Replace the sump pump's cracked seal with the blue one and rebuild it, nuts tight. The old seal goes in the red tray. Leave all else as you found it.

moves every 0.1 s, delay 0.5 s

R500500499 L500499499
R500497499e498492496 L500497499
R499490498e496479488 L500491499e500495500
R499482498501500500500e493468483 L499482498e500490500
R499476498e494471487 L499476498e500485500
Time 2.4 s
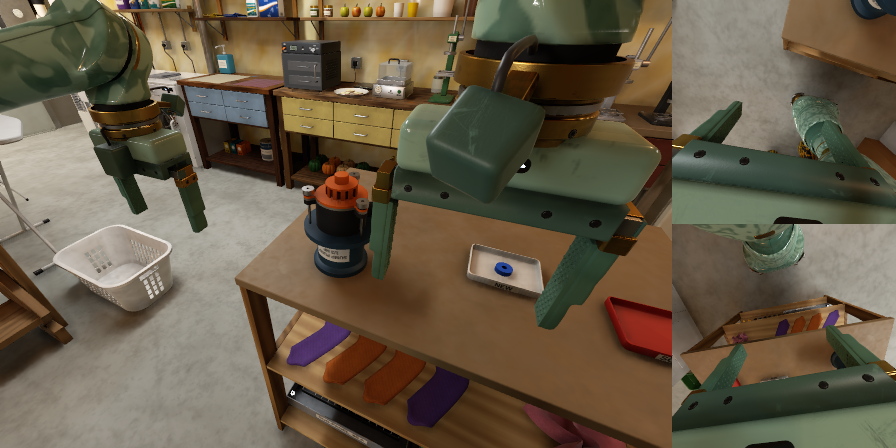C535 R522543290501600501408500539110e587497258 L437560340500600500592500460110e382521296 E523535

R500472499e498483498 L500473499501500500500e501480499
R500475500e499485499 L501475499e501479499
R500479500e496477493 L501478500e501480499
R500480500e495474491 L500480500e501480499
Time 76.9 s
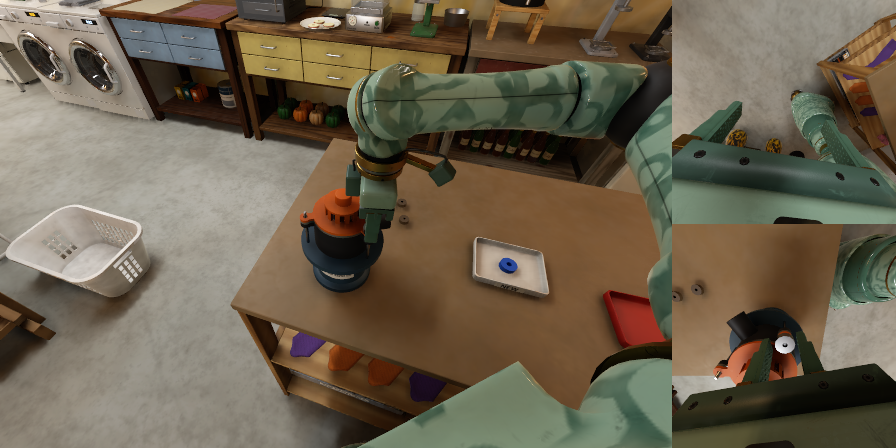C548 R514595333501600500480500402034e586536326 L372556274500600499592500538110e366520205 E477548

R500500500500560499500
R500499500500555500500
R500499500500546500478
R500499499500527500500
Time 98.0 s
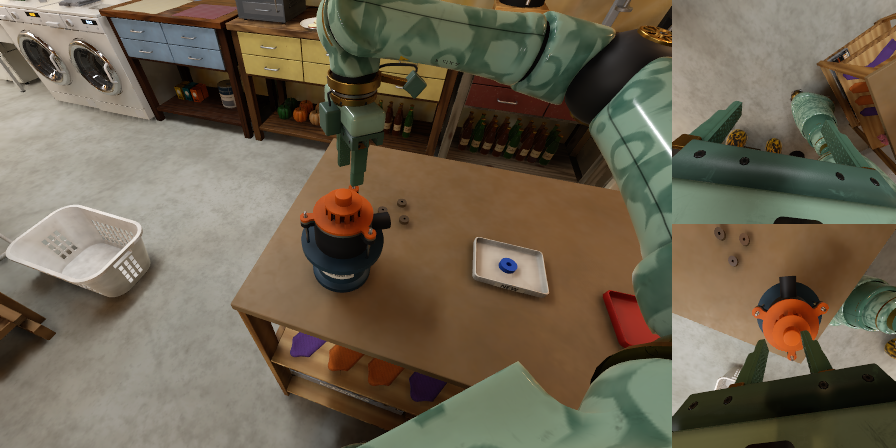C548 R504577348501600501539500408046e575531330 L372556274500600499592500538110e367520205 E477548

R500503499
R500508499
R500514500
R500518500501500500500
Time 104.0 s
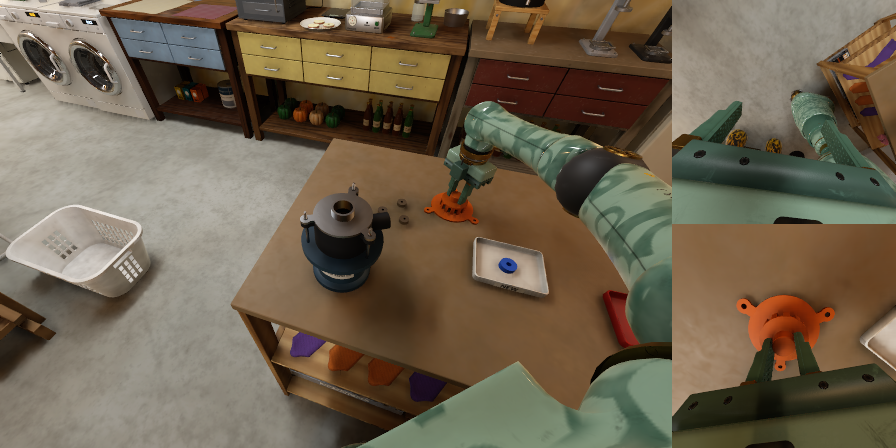C548 R580634393502600500550499414028e585560323 L372556274500600500592500538110e366520205 E477548

hold
R499498500
R500495500
R500488500
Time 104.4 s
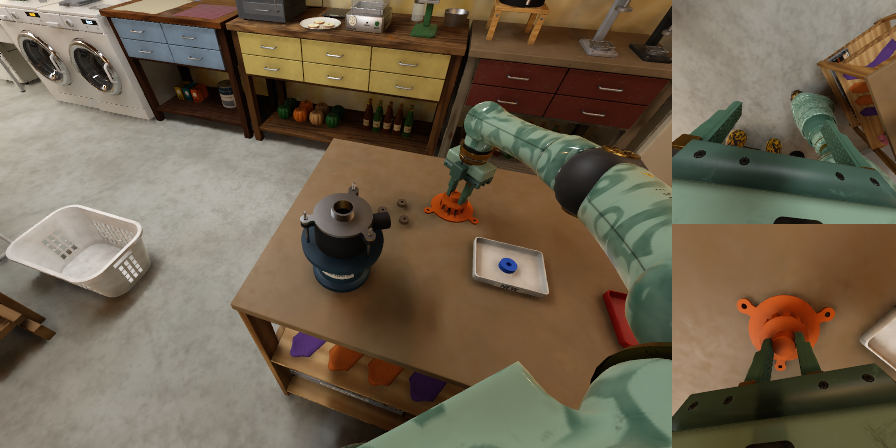C548 R580634393501600500550499414044e584560323 L372556274500600499592500538110e366520205 E477548

R499480499
R495473496500500500518
R490468492e518484496
R481467487499499500500
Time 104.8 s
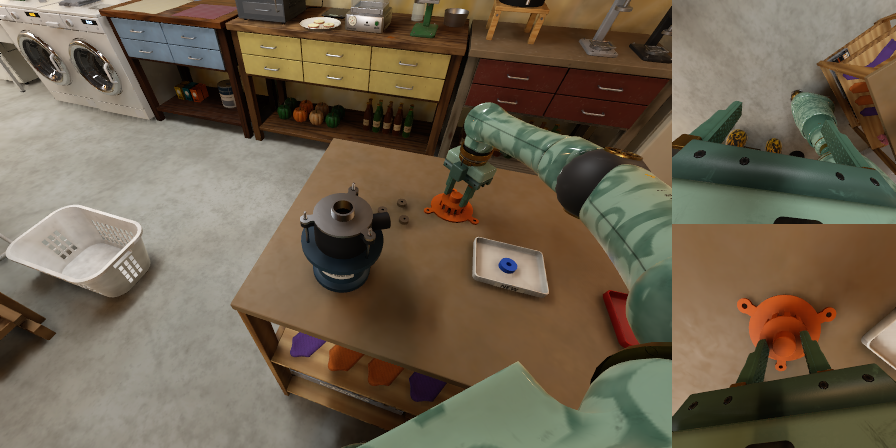C548 R580634393501600501551500414044e585561323 L372556274500600499592500538110e366520205 E477548

R472467481
R464468476
R459469473
R455471471
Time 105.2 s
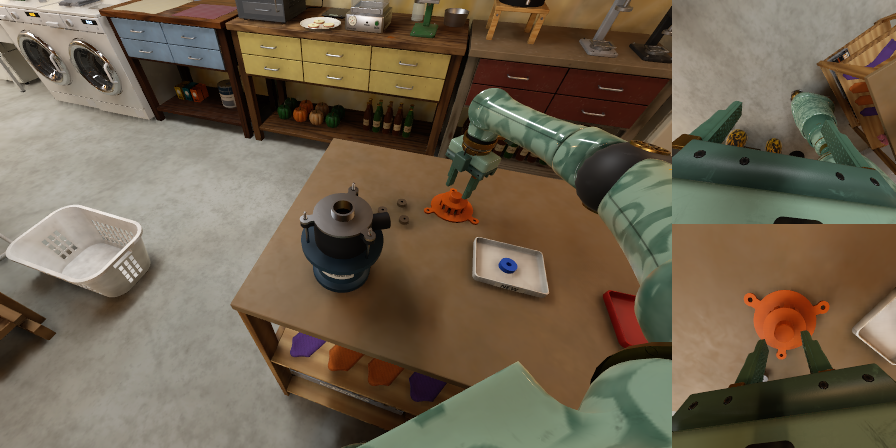C548 R578625392501600501550501414061e589558322 L372556274500600499592500538110e366520205 E477548

R454473471498499500500
R454474470
R453475470
R453476470
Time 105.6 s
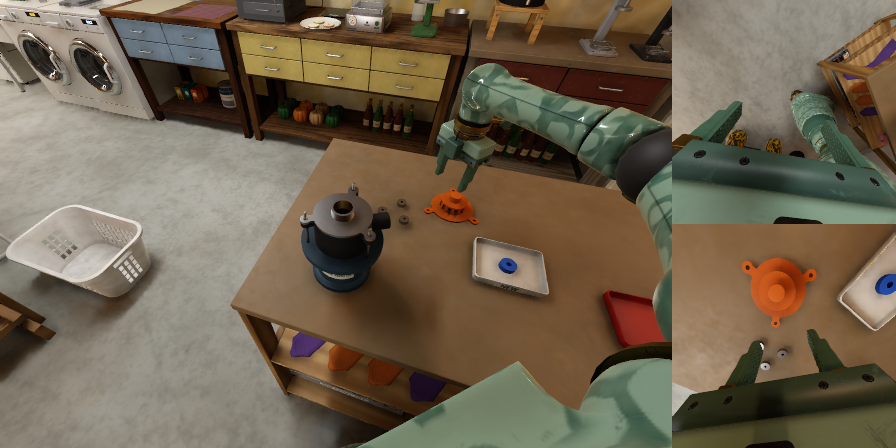C548 R566611385501600502551501414062e597551319 L372556274500600499592500538110e366520205 E477548

R452478470
R451479470499499500500
R451480469
R452482469
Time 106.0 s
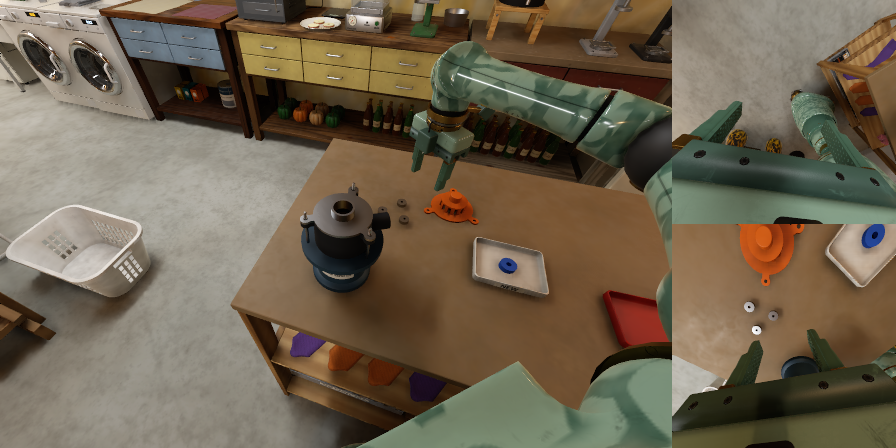C548 R546600373501600501552500414062e597547320 L372556274500600499592500538110e366520205 E477548

R454485470
R459490474499499500500
R466496479
R477501485
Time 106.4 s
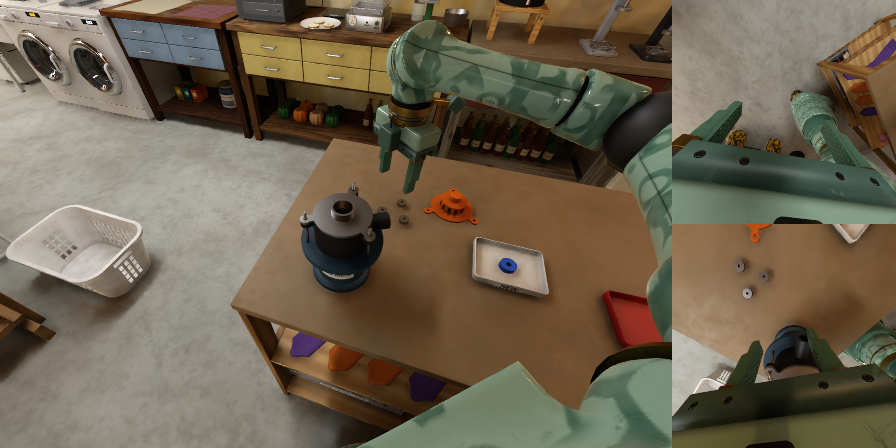C548 R526591361501600501552500415062e590543324 L372556274500600499592500538110e366520205 E477548

R488502492
R496502497
R499501499
hold
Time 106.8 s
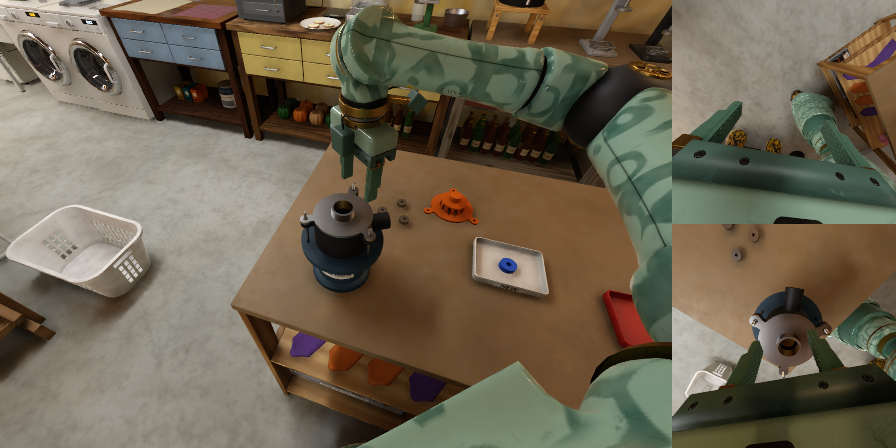C548 R507585349502600501553500415062e578538329 L372556274500600499592500538110e366520205 E477548

hold
hold
R501503499
R501507499
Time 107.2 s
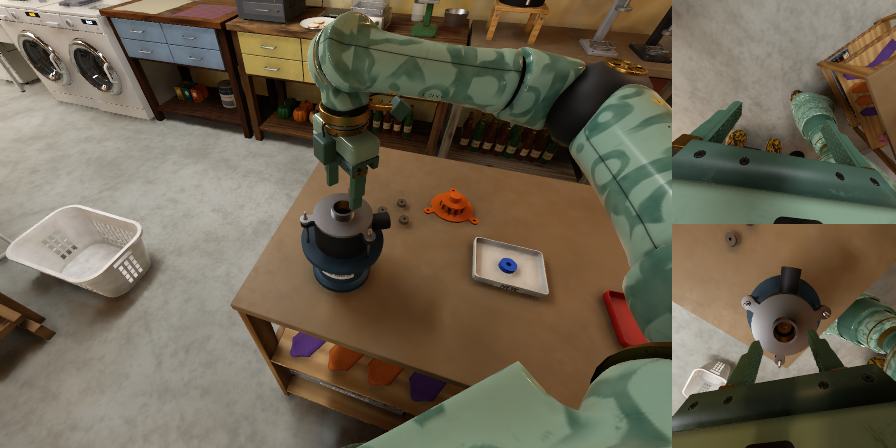C548 R502586346501600500553500415062e573538331 L372556274500600499592500538110e366520205 E477548

R500513500
R500518500
R500519499
R500516499
R500510500
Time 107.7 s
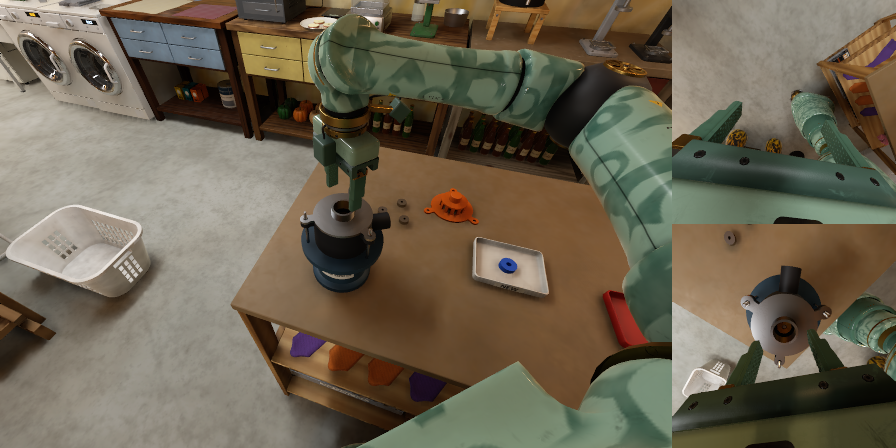C548 R502587346501600500553500415062e573538331 L372556274500600499592500538110e366520205 E477548

R500505500
hold
hold
R501500499500500500460
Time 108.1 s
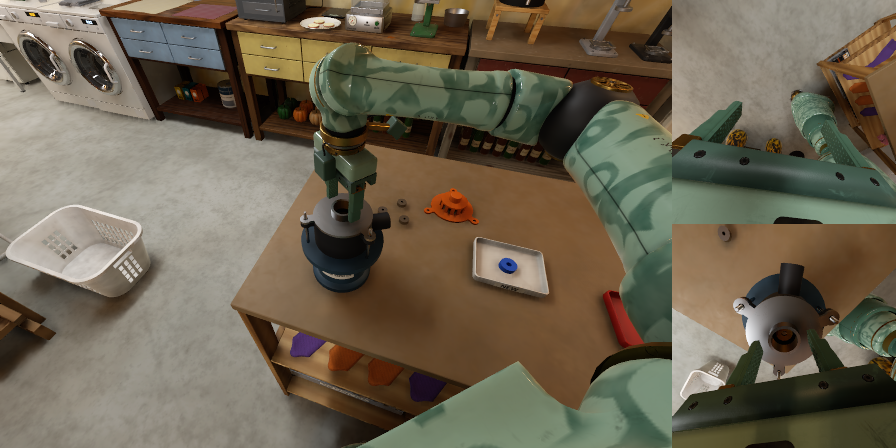C548 R502594346501600500553500415062e573543331 L372556274500600499592500538110e366520205 E477548

R501500499500500500460
R500500500500500500460
R500500500500500500490
R500500500500500500490
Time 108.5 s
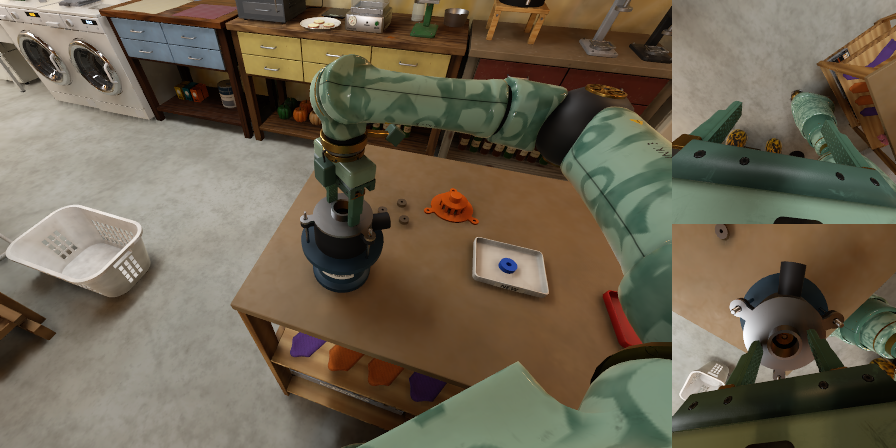C548 R502597346501600500553500415062e573545330 L372556274500600499592500538110e366520205 E477548

R500500500500500500490
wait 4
R500498499
R500496499
R500492500
R500489500
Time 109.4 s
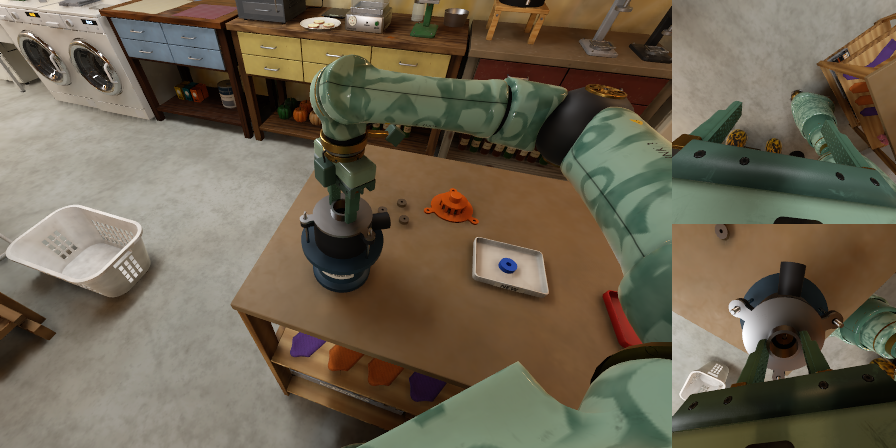C548 R502597346501600500553500415043e573545330 L372556274500600499592500538110e366520205 E477548

R500486499
R501485499
R501487499
R500492500
R500496500
hold
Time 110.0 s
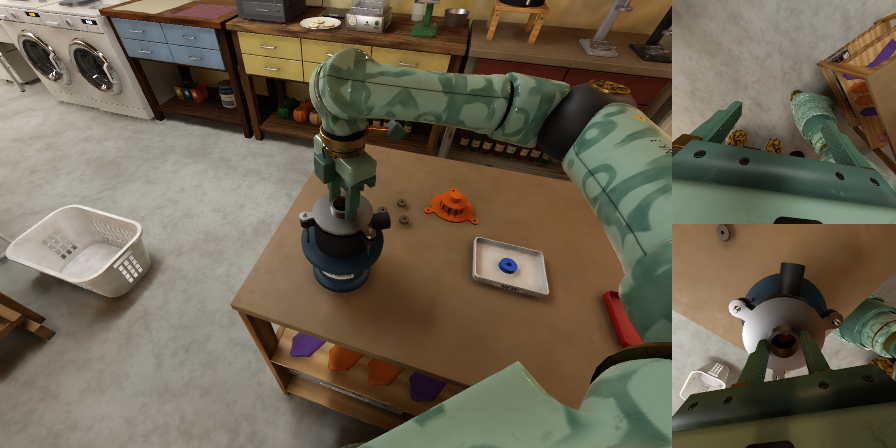C548 R502594346501600500553500415043e573543331 L372556274500600499592500538110e366520205 E477548

R500498499
hold
hold
hold
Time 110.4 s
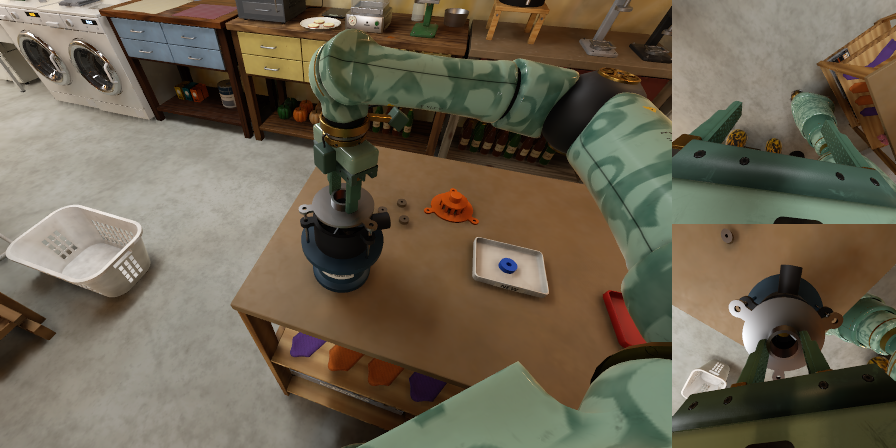C548 R502590346501600500553500415043e573540331 L372556274500600499592500538110e366520205 E477548

R501496499
R501492499
R505486497
R512481494
R524478489
R535479484
R545484480500500500500
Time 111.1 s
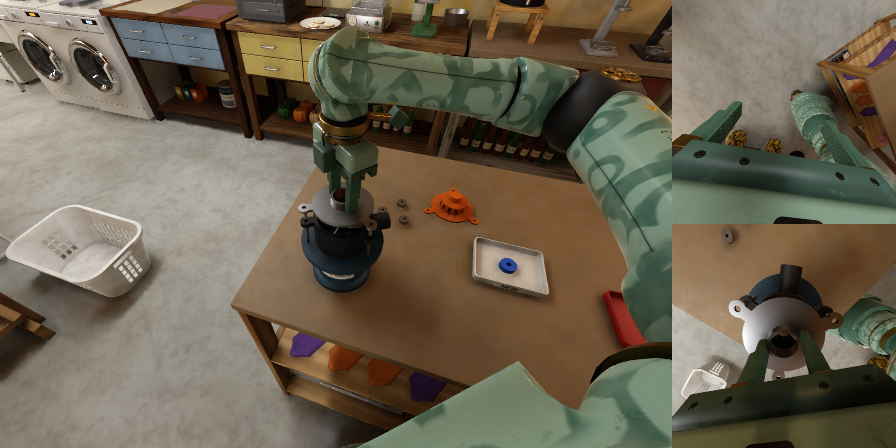C548 R502589346501600500553500415043e573540331 L372556274500600499592500538110e366520205 E477548

R550493477
R551505476
R549516477
R545528480
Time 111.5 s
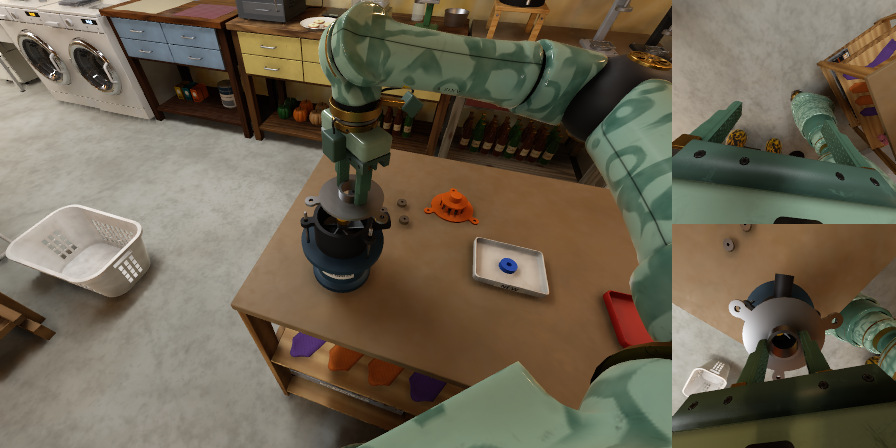C548 R508582343501600501553500415043e578535329 L372556274501600499592500538110e367520205 E477548

R539538482
R532546486
R525550489
R518553491
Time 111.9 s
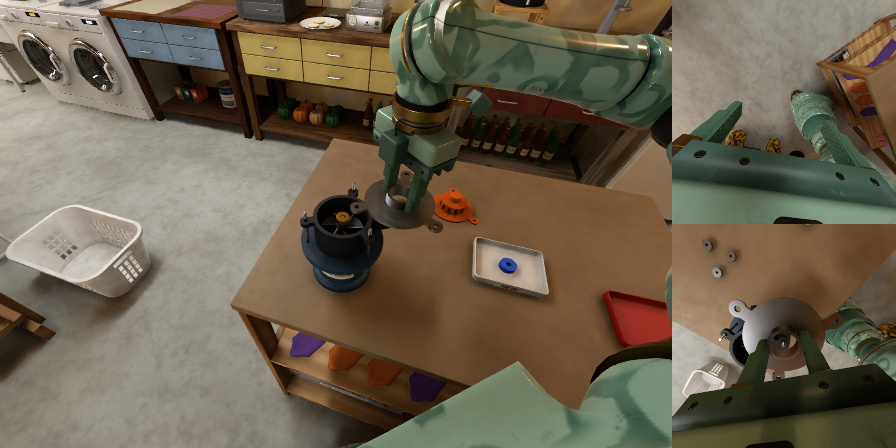C548 R527580334500600501553501415043e598534320 L372556274501600499592500538110e366520205 E477548

R514555493
R510556496501500500500
R507556498
R504550499
